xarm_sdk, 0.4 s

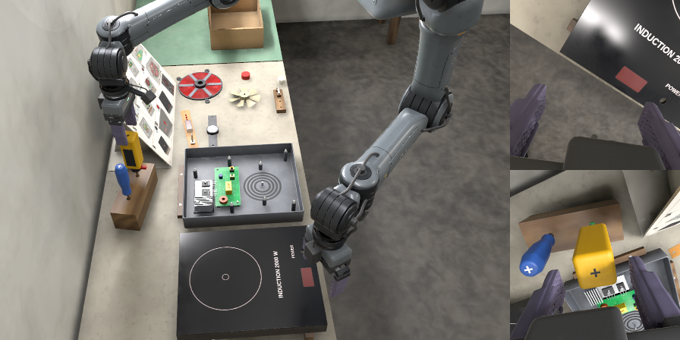R 614 -114 1023, 0 0 -100, -43 -90 0, 66. L 280 399 968, 0 0 -100, 17 -98 0, 94. Base. Camera 595 902 1900, -21 -65 -73, -95 31 0
right.set_servo_cartesian([613.8, -114.4, 1023.1, 180.0, 0.0, -25.8])
right.set_gripper_position(595)
left.set_servo_cartesian([280.0, 399.4, 968.2, -179.9, 0.0, 10.0])
left.set_gripper_position(850)
base.move(0.0, 0.0, 0.0)

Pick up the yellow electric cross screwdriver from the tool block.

right.set_servo_cartesian([612.8, -113.3, 969.9, 180.2, -0.1, -26.0])
left.set_servo_cartesian([279.8, 399.5, 968.2, -179.9, 0.0, 10.0])
